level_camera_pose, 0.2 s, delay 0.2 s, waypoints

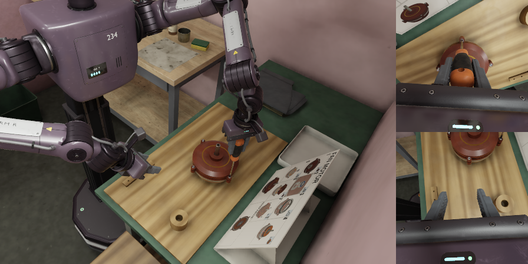R -89 713 539, 47 74 47, 70 1 -71, 52. L 183 695 604, 0 100 0, -95 0 -33, 33. Base. Camera 924, 6 72 69, 100 -8 0
R478678385547574547570501429052 L546674401500600500405500467033 B500500500

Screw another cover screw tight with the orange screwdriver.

R478678385548574547570500428052 L546675401500600500414500550023
